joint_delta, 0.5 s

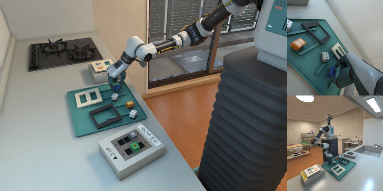R joints -7 45 98 31 -52 5, 426 -492 42, 1 -19 -98, 100 4 0, 12, tips 15 28 124, 15 65 125, 7 44 68, -10 40 60, -21 40 54. Torso joints 439. Base. Camera 768 357 616, -42 -71 -57, -86 51 0

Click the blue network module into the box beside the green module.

R493584609638465406488t500503499i501497499m500500498r499502499l500500499 B500500500
